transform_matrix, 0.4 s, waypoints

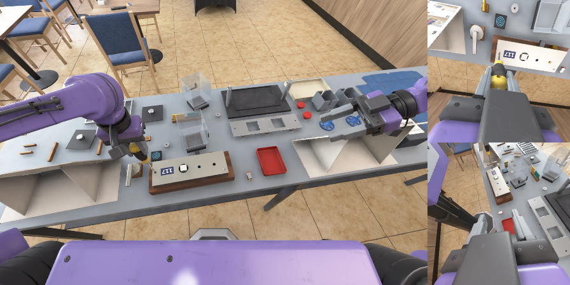R 399 -315 322, 0 82 -57, 100 0 0, 56. L 369 225 253, 1 0 -100, 16 -99 0, 32. Base. Head 0 57. Camera 119 -1 682, 54 0 -84, 0 -100 0
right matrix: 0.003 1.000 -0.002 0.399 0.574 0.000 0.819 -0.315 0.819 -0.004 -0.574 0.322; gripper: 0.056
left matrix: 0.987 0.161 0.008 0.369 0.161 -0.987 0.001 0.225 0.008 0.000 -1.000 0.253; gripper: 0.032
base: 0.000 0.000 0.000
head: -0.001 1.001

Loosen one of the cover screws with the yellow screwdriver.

right matrix: 0.004 1.000 0.000 0.400 0.579 -0.003 0.816 -0.315 0.816 -0.004 -0.579 0.322
left matrix: 0.367 0.930 0.006 0.368 0.930 -0.368 0.010 0.224 0.012 0.002 -1.000 0.250; gripper: 0.022
base: 0.000 0.000 0.001
head: 0.002 0.986
